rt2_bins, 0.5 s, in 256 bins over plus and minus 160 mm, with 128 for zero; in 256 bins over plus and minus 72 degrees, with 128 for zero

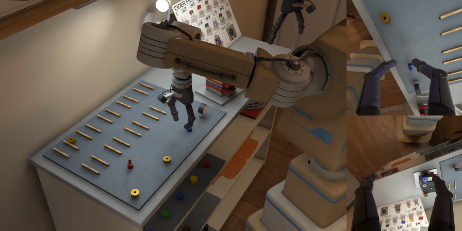R 387 -134 267, 0 0 -100, 0 100 0, 126, tips 0 -74 146, 0 74 147. L 360 331 94, 0 0 -100, 99 12 0, 34, tips 0 26 146, 0 -25 146. Base. Camera -431 865 871, 66 -42 -62, -54 -84 0

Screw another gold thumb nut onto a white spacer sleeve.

0 128 129 128 128 128 128 0 128 128 128 128 128 128 128 129 128 128 128 128 185 128 128 128 128 128 128 90 192 128
